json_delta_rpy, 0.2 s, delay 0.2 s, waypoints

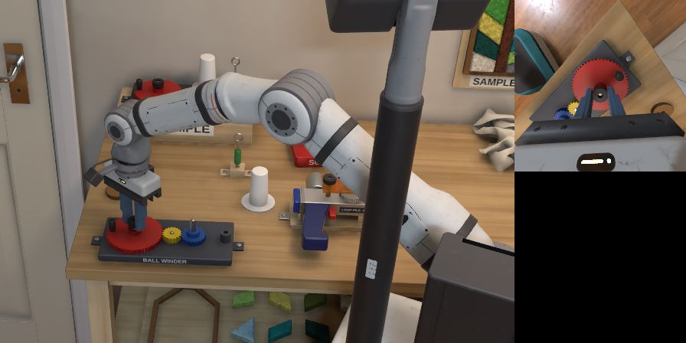R 163 681 59, 0 0 -100, 28 96 0, 25. Camera -975 -23 1111, 76 30 -57, 39 -92 4

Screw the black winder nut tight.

{"arm": {"position": {"x": 0.1, "y": -0.9, "z": 1.1}, "rotation": {"roll": -0.4, "pitch": -0.4, "yaw": -28.0}, "grip": 0.00}}
